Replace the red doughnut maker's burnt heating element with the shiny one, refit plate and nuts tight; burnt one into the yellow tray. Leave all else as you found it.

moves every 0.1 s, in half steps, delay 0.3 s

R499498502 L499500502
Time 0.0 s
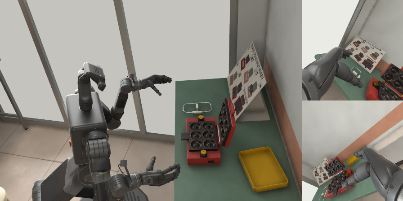C539 R479783492550519584586496450096t515488623i521606624m504606625r487607622l472604602e406849469 L481798646583532454446522418096t515512623i521394624m504394625r487393622l472396602e392859654

hold
Li501500500r500511501l500502501
Li502500500m501500500r500542494l502524507
Li502500500m502500500r502563467l506554496
Lr503549448l507560468
Lr502521458l505536455
Ll501510466
Ll500499485
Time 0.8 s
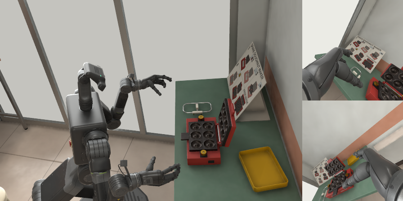C539 R479783492550519584586496450096t515488623i521606624m504606625r487607622l472604602e406849469 L481798646583532454446522418096t515512623i523395624m506394625r489458589l477452596e392859654

Lr500500498
Lr500500498l500499497
Ri501500500r500489501l500498501 Lr500500498
Ri502500500m501500500r500458494l502476507 Lr500500498
Rm502500500r502437467l506446496 Ll501500500
Rm502500500r503451448l507440468 Lr500499499
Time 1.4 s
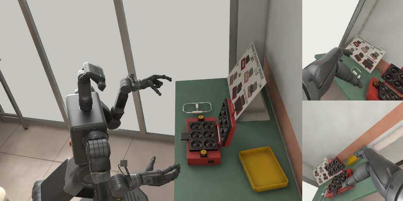C539 R479783492550519584586496450096t515488623i521606624m504606625r487607622l472604602e406849469 L481798646583532454446522418096t515512623i523394624m506394625r490461569l478461561e392859654

Ri501500500r502479458l505464455 Lr500499499
Rl501490466
Rl500501485
Rr500500498
R499492502r500500498l500501497e493492496 L499490502e505496489
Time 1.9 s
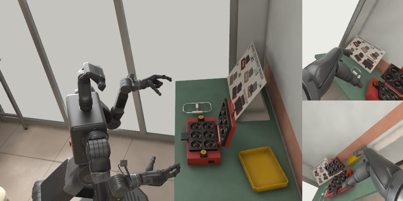C539 R479783492550519584586496449096t515488623i523605624m506606625r490539572l479538569e406849469 L481798646583532454446522418096t515512623i523394624m506394625r490460567l479461560e392859654

R498476501r500500498e484474491 L498474501e508484471
R496456501501500498500r500500498e477454487 L496454501501500498500e507464458
R496444501e475440485 L496442501e507452458
R498440501r500501499l501500500e480436482 L499442502e509448461
R501446502r500501499e484440483 L501448502e508448463
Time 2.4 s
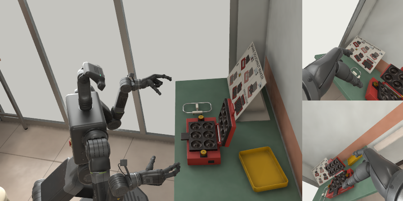C539 R479780492550519584586496450096t515488623i524605624m506606625r490539568l478539560e403844468 L481795646583532454446522418096t515512623i523394624m506394625r490460567l479461560e393856650

R503456503e484448491 L503462503e498454462
R505474504499500502500e479460502 L503478503499500502500e486462461
Re482480505 L503494503e488480470
hold
R501502502
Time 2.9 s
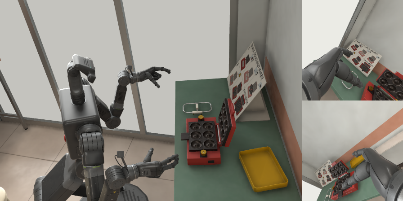C539 R479768492550518584586495450096t515488623i524605624m506606625r490540567l479539559e400832465 L481783646583532454447523419096t515512623i523394624m506394625r490460567l479461560e395846642

hold
hold
hold
B508499502
B523498505
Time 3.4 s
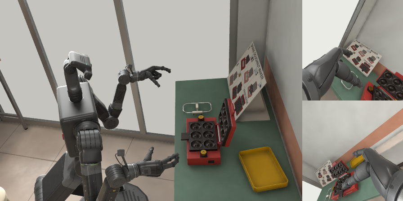C539 R479768492550519584586496450096t515488623i524605624m506606625r490540567l479539559e397830466 L481783646583532454446522419096t515512623i523394624m506394625r490460567l479461560e393843639

B539497509
B549496512
B551495512
B545496510
B532497507
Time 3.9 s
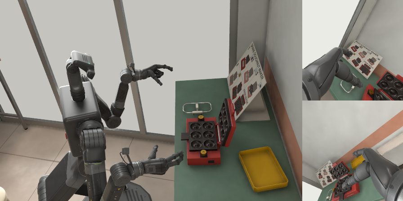C539 R487767495549519585587495451096t515488623i524605624m506606625r490540567l479539559e407830468 L487782649584532455448523418096t515512623i523394624m506394625r490460566l479461560e400843641

B514499504
hold
hold
hold
hold
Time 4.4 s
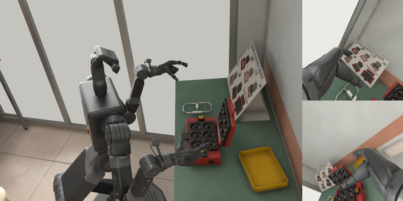C539 R511768504546519587589496454096t515488623i524605624m506606625r490540567l479539559e429830473 L506783657585533458450522416096t515512623i523394624m506394625r490460567l479461560e417843645

hold
hold
hold
hold
E492505
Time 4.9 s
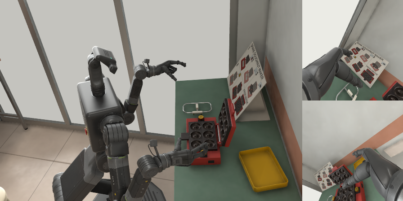C539 R510768503546519587589496454096t515488623i524605624m506606625r490540567l479539559e429830473 L504783657585532458450522416096t515512623i523394624m506394625r490460567l479461560e416843645

E469517
E441533
E423543
E427541
E451527
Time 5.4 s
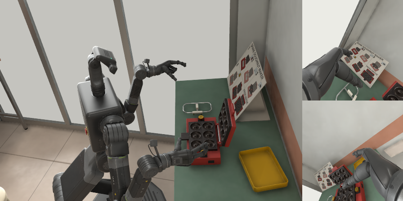C539 R509767503546519587588496454096t515488623i524605624m506606625r490540567l479539559e429830473 L504782657585532458450522416096t515512623i523394624m506394625r490460567l479461560e417843645

hold
hold
hold
hold
hold
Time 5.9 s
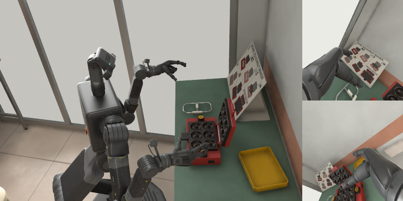C539 R509767503546519587588496454096t515488623i524605624m506606625r490540567l479539559e429830473 L504782657585532458450522416096t515512623i523394624m506394625r490460567l479461560e417843645

hold
R500484506506496496500t500503501i500494501m500497500 L504502498506504502500t500497501i500506501m500503500e493500516
R500466508512492491500t500509501i500488501m500491500 L510506490514508501500t500491501i500512501m500509500e486498535
R501444512519486483500t500512501i500486500m500488500 L515510481524512503500t500488501i500514501m500512500e475492565
R499424516527482477500t500512500i500489500m500488500 L521514471534516505500t500488500i501512500m500512500e475486573
R495402518535476470500t500511500i500488500m500488500 L524516463544522504500t500489500i501511500m500512500e483480571
R491386520539470466500t500513500i500487500m500488500 L530520453552526504500t500487500i500511500m500512500e493478562
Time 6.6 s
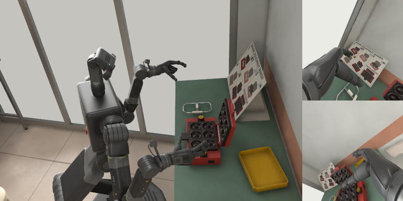C539 R509765503545515588589495456094t515492624i524598626m506602625r490540567l479539559e430830473 L505783656584534457448525418093t515508624i523402625m506398625r490460567l479461560e415843648

R485376517540466464500t500514500i500489500m500488500 L534524442564532503500t500486500i500511500m500512500e501470568
R477372517538462464500t500511500i500495500m500489500 L535526436572538501500t500489500i500505500m500510500e507462572
R465372516537460466500t500503500i500498500m500495500 L533528432578544499500t500497500i500504500m500505500
R457372514533458467500t500502500i500499500m500497500 L531530431582546496500t500498500m500503500
R446374512529456469500t500508499i500494499m500495499r500500499l500500499 L529530431582550492500t500491499i499507499m500505499r500500499l500500499
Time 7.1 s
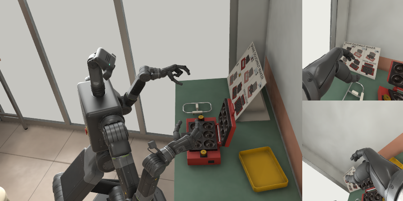C539 R507740507524480595595483472053t515512624i524578625m506582625r490540567l479539559e445828474 L511788645575553460434551444053t515488624i524421626m506418625r490460566l479461560e412838665

R440376513523454469500t500501500i500499500m500499500l500499500 L527530433580552490500t500499500i500500499m500501500l500501500
R433380515519454471500t500499500i500501500 L525528437578554491500t500501500i500498500l500501500
R429384517513454473500l500500501 L522524443576556491500
R421388521507454476500t500499500 L522520451572560491500
R415390526501454476500 L522516459566560495500l500499500
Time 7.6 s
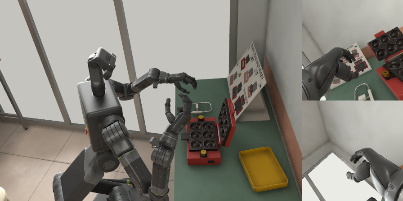C539 R495709510482456588592461499037t515521624i524573625m506574625r490540566l479539559e466817473 L518796629564573477428568515036t515478624i523428625m506426625r490460566l479461559e419824682

R407394532493456480500 L523512469556558502500
R406400538487460483500 L521506477546552510500
R404410546483466487500 L517502483535542516500
R404418554479470489500 L515498485525534521500
R411430562476476495500 L511500487515526525500
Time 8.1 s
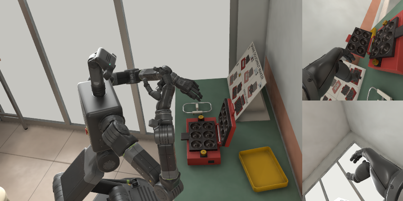C539 R474682514442460571576443530042t515518624i524575625m506575625r490540566l479539560e481795470 L524802618561579492454543578042t515482624i524424625m506425625r490460566l478461559e432803691

R419438566472482497500e510388504 L511500487511520528500
R425446575470488501500e519388525 L509506484509518534500
R426452593464492504500 L509510474510516544500
R431460609460500508500 L509516468510514550500
R443472617458506510500 L505518468508508548500
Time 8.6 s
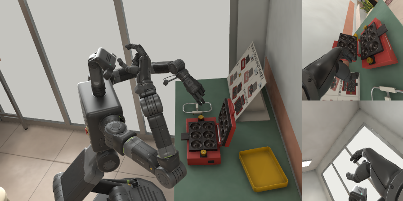C539 R453664526424477560562446557042t515518624i524575625m506575625r490540566l479539560e485765468 L527804614543590494473519594042t515482624i524424625m506425625r490460566l478461559e446790686

R459486620460514512500 L499518472508504538500
R480500627461522514500 L495514478505502528500
R500512634459528516500 L497508486503502518500e519484473
R522526635461534518500
R540538626463536518500 L498500500
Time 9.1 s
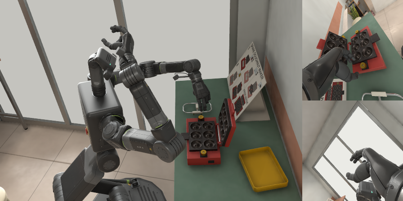C539 R439657551424492565564470571042t515518624i524575625m506575625r490540566l479539560e486737477 L528809607508600498479503598042t515482624i524424625m506425625r490460566l478461559e460783672

R555550614465540516500
R569558601467540515500
R578564589469540513500e489466527
R584570578471540513500e493474524
R587574564470540511500e495480522
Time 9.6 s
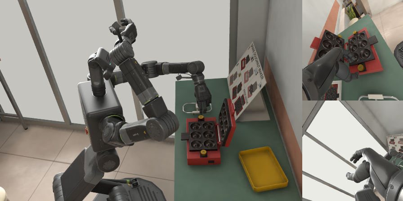C539 R446664581444506582582501557042t515518624i524575625m506575625r490540566l479539560e482720486 L527810606500600500480500598042t515482624i524424625m506425625r490460566l478461559e462781669

R590582554472538509500e501488522
R594584542472536509500
R593588532472536509500
R591592520472536509500
R589594512472534507500
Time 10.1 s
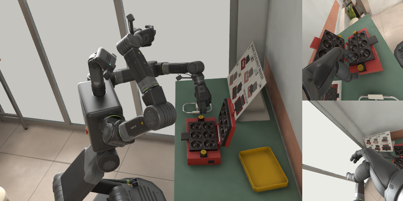C539 R470684600473525593595521522042t515518624i524575625m506575625r490540566l479539560e481715492 L527810606500600500480500598042t515482624i524424625m506425625r490460566l478461559e462781669

R586598504472532507500e510506510
R584600496472530507500e510508508
R579602486472530507500e512510505
R575602479470528507500e516514507
R571604473470528507500e516516505
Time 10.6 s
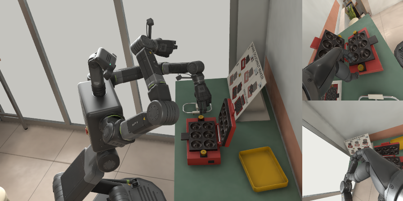C539 R492706604494543590595530492042t515518624i524575625m506575625r490540566l479539560e484716495 L527810606500600500480500598042t515482624i524424625m506425625r490460566l478461559e462781669

R567608467470526507500e516520503
R562610459468524507500e516520501
R556610453468522507500e516522499 L498496500
R548608448468522507500e516522499
R543612442468522509500e516526495
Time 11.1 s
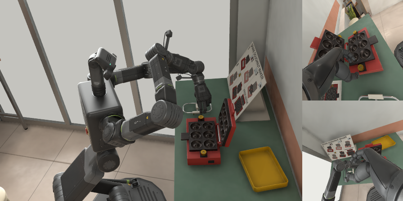C539 R511732598511563577588530463042t515518624i524575625m506575625r490540566l479539560e487719496 L527810606500600500480500598042t515482624i524424625m506425625r490460566l478461559e462781669

R535608436466520509500
R529608433466518511500e510520492
R521608427466516511500e508518492
R515606423466514511500e508522490
R506604420465514514500e512528489
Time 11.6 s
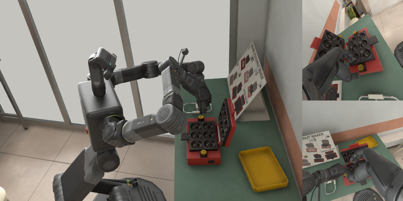C539 R524760584517582555577524441042t515518624i524575625m506575625r490540566l479539560e491725495 L527810606500600500480500598042t515482624i524424625m506425625r490460566l478461559e462781669

R500604416465512516500e512532489
R492600412465512516500
R486596415465510516500
R482588419467510515500
R485574429473508513500
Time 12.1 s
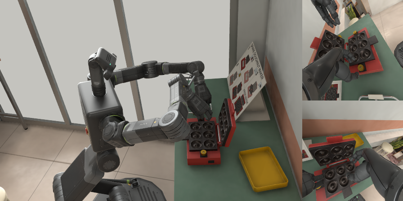C539 R527787564512595528567513427042t515518624i524575625m506575625r490540566l479539560e493731492 L527810606500600500480500598042t515482624i524424625m506425625r490460566l478461559e462781669

R488554446478506511500
R491534466486504507500e504510502
R495514486492502502500
R496504496
hold
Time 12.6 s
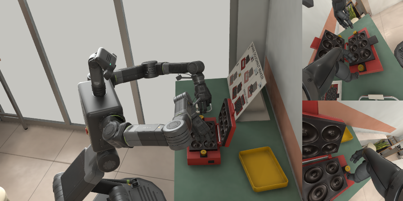C539 R524808544501600503561502421042t515518624i524575625m506575625r490540566l479539560e495739488 L527810606500600500480500598042t515482624i524424625m506425625r490460566l478461559e462781669

hold
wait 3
R496496502 L496496502
R496494502
hold
hold
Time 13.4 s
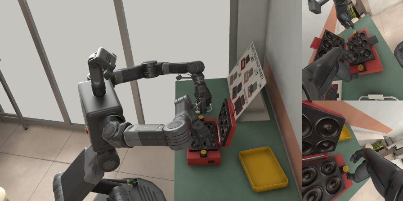C539 R523810542500600500560500420042t515518624i524575625m506575625r490540566l479539560e495739489 L527810606500600500480500598042t515482624i524424625m506425625r490460566l478461559e462781669

hold
L496504500500506500500t500497500i500503500m500503500
R496500500t500503500i500498500m500497500 L496514500500514500500t500494500
R496514500t500504500i500499500m500498500l500500499 L496526498500524500500t500498500i500502500
R498530498500498502500t501511499i500495500m500495499r500501498l500500498 L496532498500532500500t500495499i500503499m500503499
R498542496t500502500i500499500m500499500r500500501l501500500 L496534498500534500500t500501500i500501500m501500500
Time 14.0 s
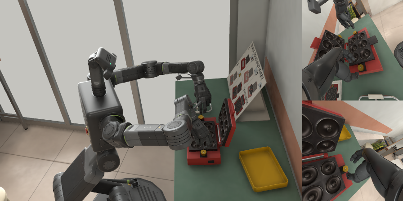C539 R523810542500600500560500420042t515518624i524575625m506575625r490540566l479539560e495739489 L527810606500600500481500598041t515481624i524425625m506425625r490460566l478461559e462781669

R498544496t500498500i500499500r500500501 L496534498502532500500
R496540496l500500501 L496530498502526500500
R498532498t500501500i500498500m500498500 L496526498500518500500t500498500i500502500m500503500
R498526500t500509500i500492500m500492500 L498522500500510498500t500492500i500508500m500508500
R498520502i500491500m500491500e506508508 L498522502t500494500i500506500m500506500
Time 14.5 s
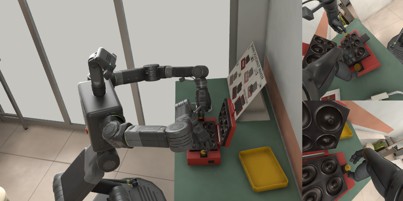C539 R523817541499600500561501421033t515524624i524572625m506572625r490540566l479539559e496743489 L527818605500600500505500600035t515478624i524428625m507428625r490460566l478461559e464783663

R496512502t500505499i500498499m500497499r500500499l501500499e502498504 L498512502t500494499i500503499m500502499
Rt501511497i499495499m500495498r500500497l501500497e500496502 L498504502t501488497i499505499m499505498r500500497l501500498
Rt502518494i498492497m500492496 Lt502481494i499509497m499509496
Rt502518494i498490497r500500497l501500497 Lt502482494m499509497r500500497l501500497
R498498500t502518494i499489497m500490496r500500497 Lt501482494i499510497m500511496r500500497
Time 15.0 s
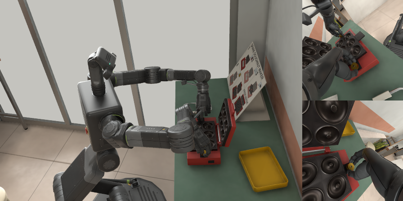C539 R523823541500600500561500421022t515529624i524566625m506566625r490540566l479539560e498745490 L527823605501600500514499599024t515472624i524434625m507433625r490460566l478461559e465785660

Rr500500497l501500498 Ll501500498
Rm500491497r500500497l500500498 Lr500500497l500500498
R498498502500484500500l500500498 L498496500500484500500t500489497i499506499m500507498l500500498
R498498502500458500500r500501497l500500498 L498496500500458500500r500499497l500500498
R498498502500428500500t502515496i498492498m499493498l500501498e471518437 L498496502498428500500t500487496l500499498e466514558
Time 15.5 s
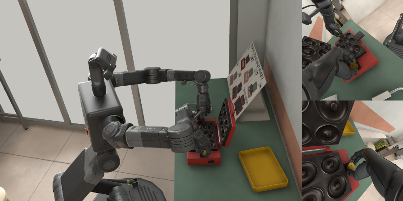C539 R523824541499600500561500421020t515531624i524565625m506565624r490540561l479539555e498745490 L527824605500600501513499599020t516470624i524435625m506434624r490460561l479461556e465786661

R498498502500408500500t501513496i498493498e456544410 L498498502498408500500t500488497r500499498l500499498
R498498502502398498500t501512497m500494498r499501499l500501499 L498498502500398500500t500487496
R498498500502394498500l500501499 L498498502500394498500t501485496i498508498m499509497r500499499l500499499e470514543
R498498502502394500500t501514496i499492498m500493498r500501499 L498498502500394498500t501483494i498509497m499510496l500499499
R498498502500396500500t501513496i499493498m500494498r500501499l500501499 L500498504498396498500t501482494r499499499
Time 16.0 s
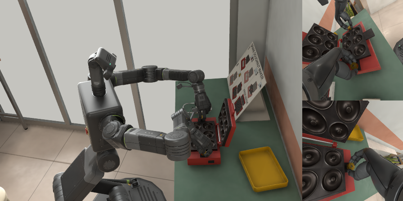C539 R523824541499600500587501451020t516530624i524566625m505565625r490541557l479540552e493749480 L527824605500600501473499596021t515470624i524435625m507434625r490459558l478460552e459788670

R498498502500402500500t501515496i499492498r500501499 L500496504498402500500r499499499
R498498502502408498500t502517495i499491498m500493497r500501499 L500496504498408498500
R498498502502414500500t502519494m500492497 L500496504500412500500
R498498504502416500500i499491497 L500496506500416500500
R498498504500420498500 L500498506502418500500
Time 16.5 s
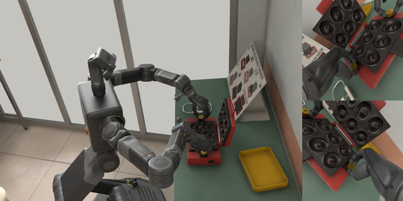C539 R523824540499600499591501542020t515530624i523565625m506565625r490542556l478542551e473759457 L526824604500600500407500536020t516470624i524435625m506434625r490458556l478458551e456791674

R498498504500420498500 L500498506502420500500
R496498504500420498500e514514509 L500496506502418500500e531496435
R496498504502416500500 L498498506500416500500e533476436
R496498504502416500500e533522523 L498498506500416500500e537452440
R496496504500416500500 L498498506502418500500t499481494m500508497r500499500e535440442
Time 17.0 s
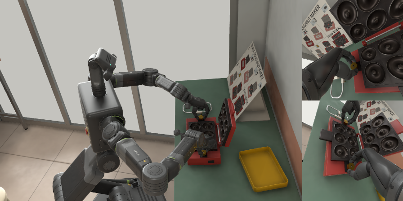C539 R523824540500600499550501586020t515530624i524565625m506564625r490543556l478542551e471760456 L527824604500600500403500475020t516470624i524435625m506435625r490458556l478458551e461793665

R494498504500424500500t501516495i499493498m500494498e543518532 L496496506502424502500t499485495i499507498m500507498e531442443
R494496504500444500500t500506498i500497499m500498499 L496494506502446502500t500494498i499502499m500503499r500500499e522454457
R494496504500476502500t499500500i500501500m500501500 Lt501500500i500499500m500499500r500501500
R494494504498518500500t500499500m500502500 L496494506500518502500t501500500i500498500e499480516
R494494502498554500500t500499500i500502500m500503500 L496494504500554502500t500500499i500497500m500497500
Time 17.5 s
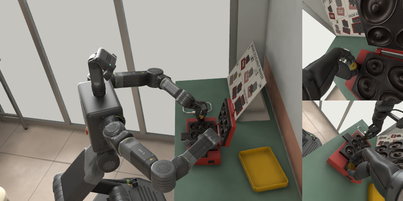C539 R524824540500600500480500598020t516529624i524565625m506564625r490543556l478542551e480765463 L527824604501600500444500417020t516471624i524436625m506435625r490457556l478458551e469781649

R496494500498578500500t500500499i500503500m500503500 L496494504500580500500t499500499i500497500m500497500
R496494500500586500500t500499499i500504500m500504500 L496496502500588500500t499501499i500497500m500497500e475486575
R498496500500590500500i500502500 L496496500500592502500t499501500
R498496502500586498500 L498496500500588502500
R498498502500584500500t500498500r500498502l500499501 L496498500500588502500i500499500r500501502l500501501
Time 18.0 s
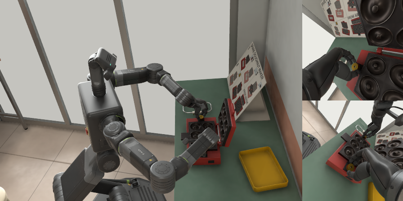C539 R523823541500600499503501600027t515525624i524567625m506567625r490543556l478542551e476765459 L527823605501600500427501431027t517475624i524433625m506432625r490458556l478458551e468778656

R496498502500584500500t500498501i500501501m500501501r500498506l501498505 L496500500500586500500t499501500m500499500r500503503l501503503e466498558
R496498500500588500500r500499505l500499504 L496500500498590500500i500499501r500501506l501502505
R498496500500592498500i500501500m501501500r500500503l501498504 L498498500498592502500t499501501
R500496502500596498500r500500502l501499504 L498498500498596502500i500499500r500500503
R500496502500596498500r500500502l501500504 L498496500498596500500m500499501r500500502l500500502
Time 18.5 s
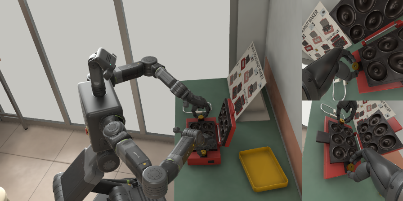C539 R523823541499600500573501568032t515523624i524570625m506570625r490541560l478540554e470765455 L527823605500600501400500504031t516476624i524430625m506430625r490460559l478461553e459776675

R500498502498594500500r500500502 L498498500498594500500r500500502
R500498502498594500500r500500502e577490571 L498498500498594500500r500500502l500500502
R498498502498594500500r500500502l500500501 L498496500498596500500r500500502
R498498500498596500500r500500502 L498496500498598500500r500500502l501500502
R498498500498596500500t500505500i500497500m500496500e564498583 L498496500498596498500t500494500i500504501m500505500
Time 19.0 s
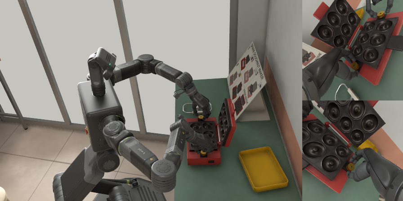C539 R523823541500600501600500497033t515523625i524570625m507571625r490541563l479539559e484764466 L527823605499600501432499573033t515477625i524429625m506429626r490460564l478461558e457778678

R496502500498586502500t500511500i500491500m500491500e551492578 L498502498498586500500i500509501m500511500
R496502500498568502500t500504499i500499500m500499500 L498504500500568500500t500494500i500506500m500506500
R496502500498540502500t501510497i499497499m500496498r500500498l500500498 L496502500500540500500t500495499m500500499
R496502502498508500500t502517494i499494498m499493497r500500497 L496502502500506498500t500493498i499505498m500504498
R498498502498468500500t502520494i499491498m499492497l501500497 L496500502500468500500t501485496i498509498m500509497r500500497l500500498
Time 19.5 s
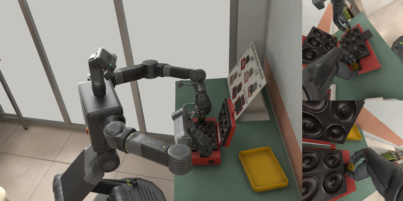C539 R523823541500600501575500434025t515527625i524567625m507567625r490541566l479539560e495763480 L527823605500600500495500600025t515473625i524433626m506433626r490460566l479461560e463781668

R498498500500436500500m499492497r500500497 L498500502502436500500t502479493i498512497m499513496
R498498500500416500500i498491497m500491497r500500497l501501498e455494434 L498500502502414500500t503479493r500500497l501500497
R498498500500406500500l500500498 L498500504500404498500r500500497l501499497
R498498502500402500500r500500497l500500498 L498498504498402498500i498511496r500500497
R498498502500402500500 L498500504498402498500r500500497l500500498e478492535
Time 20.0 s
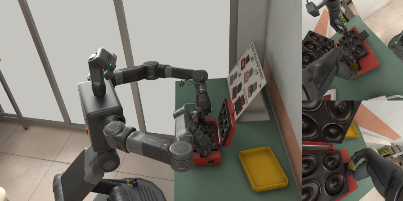C539 R523824541500600500577500436020t515531624i524565625m506565624r490541562l479539557e495763480 L527824605500600500493500600020t514470624i524436626m506435626r490460564l479461558e462782668

R498498502502404500500i499491498m500493498r500501497l500501498 L498500504500402500500r500500497l500500498
R498498502502406500500 L498500502500404498500
R498498502502406500500 L500498504500406498500r500499497l500499498
R498498502502406498500t501518494m500492497r499501499l500501498 L500498504500408498500
R498498502502410500500 L500498504500410500500
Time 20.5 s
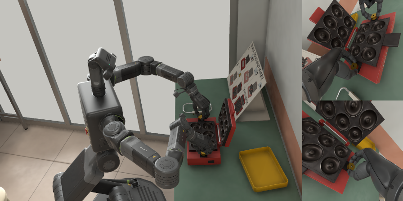C539 R523824541499600500599501517020t515530624i523565625m506565624r491541558l479540553e476764460 L527824604499600500419499558019t515470624i524436626m506435626r490460559l479460554e456779678

R498498504502414500500 L498498504500414500500t500480493r500499499l500499499
R498498504500416498500 L498498504500416500500
R498498504500414498500e514492509 L498500504500414500500e535500434
R498498504500412500500 L498500504500412500500m500510496r499499499
R498498504500410500500 L498498504502412500500e535494422
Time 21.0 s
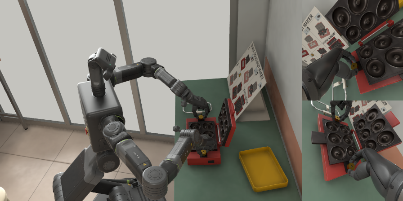C539 R523824540499600500561501579020t515530624i523565625m505565624r490542557l478541551e470765455 L527824604500600500401500488019t517470624i524436625m506436626r490459557l478459552e462780669

R496498504502412500500e541512530 L498498504502414500500e531476425
R496498504502418500500t500517495i499493498m500494498r500501499 L496498504502420500500t499481494i498510497m500508496r500499500e529456429
R496498504500440500500t500508498i500497499m500497499 L496498504500440500500t499491498i499504499m500504499e520456447
R496496506498468500500t499500500i500501500m500501500r500499500 L496496504500470500500t501500500i500499500m500499500r500501500
R494494504498510500500t500499500r500499501 L496496504500512502500t501501500i500499500m500499500r500501500e500468506
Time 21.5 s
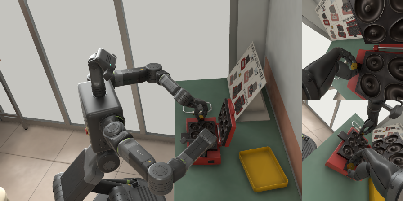C539 R523824540500600500501500600020t515530624i523565625m505564624r490542557l478541551e476765459 L527824604500600500429500430019t516471624i524437625m506437625r490458556l478459551e468779656

R494494502498548500500t499499500i500502500m500502500 L496496504500550502500t500500499i500498500m500498500
R496494500498574500500t499500499i500503500m500503500 L496494502500576500500t500501499i500497500m500497500e483470563
R496496500500584500500t500499499i500504500m500504500 L496494500500588500500t499502500i500496500m500496500e475492573
R496494502500588500500i500502500 L498494500500590500500t498503500i500495500m500495500r500500503l500501501
R496496502500588500500m500501500 L498496500498590502500r500501504l501502505
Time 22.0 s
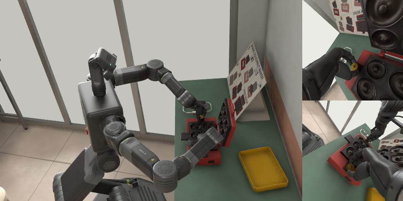C539 R523823541500600500487500599025t515526624i523566625m505565624r490542557l478541551e478766461 L527823605500600501439501421024t517475625i524435625m506435625r490458556l478459551e470770652

R498496502500586500500t501499500m500501500r500500502l500499501 L496498500498590500500t499501500r500501507l501502505
R498498500500586500500i500501500r500498503l500500503 L496498498498588500500l500501502
R498498500500588500500t500498501m500501501r500498503l500499503 L496498498500590500500r500500504l500500502e468498551
R498498502500590500500m501501501r500498503 L498496498498592500500
R498496502500592498500r500500502l501498503 L498496500498594500500r500500502
